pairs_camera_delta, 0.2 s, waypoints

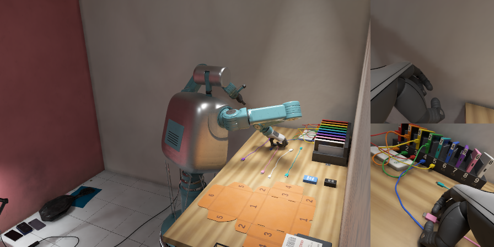R 588 146 1892, 21 75 62, 89 12 -44, 10, tips 18 29 106, 18 65 108, 6 43 75. L 418 -139 2144, 65 68 34, 13 33 -93, 10, tips 17 -29 106, 17 -65 108, 6 -43 74. Base. Camera 804, -5 -94 -34

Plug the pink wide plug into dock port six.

R: position x=+0 y=+0 z=+0 grip=-7 thumb thumb_x=+0 thumb_y=+5 thumb_z=+0 index index_x=+0 index_y=-5 index_z=+0 middle middle_x=+0 middle_y=+0 middle_z=+0 | L: position x=+0 y=+0 z=+0 grip=+1 thumb thumb_x=+0 thumb_y=+0 thumb_z=+0 index index_x=+0 index_y=+0 index_z=+1 middle middle_x=+0 middle_y=+0 middle_z=+0 | base forward=+0 left=+0 turn_left=+0.0
